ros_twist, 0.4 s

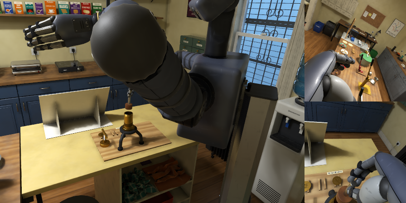R 510 -218 316, 31 11 -94, 33 -94 0, 6, tips 16 37 124, 24 58 125, 6 58 125, -10 43 56, -22 42 51. L 435 308 680, 92 -14 -37, -18 -98 -9, 96, tips 15 12 123, 21 -106 124, 4 -106 125, -13 -107 122, -28 -104 102. Base. Camera -84 744 760, 39 -83 -39, -89 -45 4

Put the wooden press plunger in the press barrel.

right_twist: {linear: {x: -0.004, y: 0.021, z: -0.028}, angular: {x: 0.00, y: -0.02, z: 0.09}}
right_gripper: {position: 0.000}
right_thumb: {thumb_x: 0.000, thumb_y: 0.000, thumb_z: 0.000}
right_index: {index_x: 0.000, index_y: 0.000, index_z: 0.000}
right_middle: {middle_x: 0.000, middle_y: 0.000, middle_z: 0.000}
right_ring: {ring_x: 0.000, ring_y: 0.000, ring_z: 0.000}
right_little: {little_x: 0.000, little_y: 0.000, little_z: 0.000}
left_twist: {linear: {x: 0.000, y: 0.000, z: 0.000}, angular: {x: 0.00, y: 0.00, z: 0.00}}
left_gripper: {position: 0.096}
left_thumb: {thumb_x: 0.000, thumb_y: 0.000, thumb_z: 0.000}
left_index: {index_x: 0.000, index_y: 0.000, index_z: 0.000}
left_middle: {middle_x: 0.000, middle_y: 0.000, middle_z: 0.000}
left_ring: {ring_x: 0.000, ring_y: 0.000, ring_z: 0.000}
left_little: {little_x: 0.000, little_y: 0.000, little_z: 0.000}
cmd_vel: {linear: {x: 0.000, y: 0.000}, angular: {z: 0.000}}
